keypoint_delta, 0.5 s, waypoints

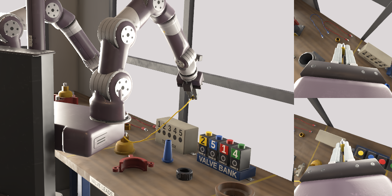R 200 366 1650, 25 76 60, 92 0 -39, 13. L -132 361 1809, 33 57 75, 91 1 -41, 13. Base. Camera 631, 1 23 97, 100 -3 0

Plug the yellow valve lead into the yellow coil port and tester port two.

R506496493516501493492501501 L495496502492499504515500494 B500500500
